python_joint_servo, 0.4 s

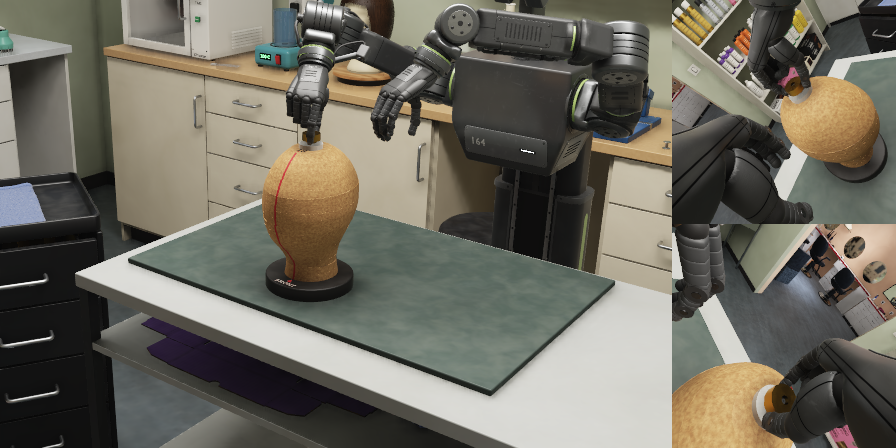R joints 117 22 -103 59 104 -64 12, 671 -102 1152, 2 -3 -100, 90 43 1, 14, tips 13 23 105, 13 63 105, 5 38 58, -9 35 52, -18 34 47. L joints 124 21 -105 76 -74 62 -153, 594 18 1164, -1 0 -100, -87 50 0, 45, tips 13 -10 104, 18 -68 105, 3 -68 106, -11 -69 102, -23 -70 91. Torso joints 675. Base. Camera 1912 842 1591, -76 -54 -36, -59 81 2
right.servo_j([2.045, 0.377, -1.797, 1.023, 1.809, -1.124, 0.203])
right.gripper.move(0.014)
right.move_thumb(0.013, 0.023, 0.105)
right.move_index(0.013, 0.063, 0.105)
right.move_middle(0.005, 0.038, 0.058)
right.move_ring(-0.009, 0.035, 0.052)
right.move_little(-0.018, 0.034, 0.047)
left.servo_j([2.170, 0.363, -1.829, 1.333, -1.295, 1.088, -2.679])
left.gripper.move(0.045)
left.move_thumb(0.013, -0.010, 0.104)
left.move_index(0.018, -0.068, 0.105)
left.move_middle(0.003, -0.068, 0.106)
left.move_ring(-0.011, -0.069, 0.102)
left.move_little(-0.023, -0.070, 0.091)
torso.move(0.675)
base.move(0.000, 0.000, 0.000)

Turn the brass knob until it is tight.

right.servo_j([2.046, 0.376, -1.797, 1.022, 1.809, -1.125, 0.204])
right.gripper.move(0.019)
right.move_thumb(0.005, 0.021, 0.105)
right.move_index(0.020, 0.066, 0.106)
right.move_little(-0.018, 0.034, 0.046)
left.move_index(0.018, -0.069, 0.105)
left.move_middle(0.003, -0.069, 0.105)
left.move_ring(-0.010, -0.068, 0.102)
left.move_little(-0.023, -0.071, 0.091)
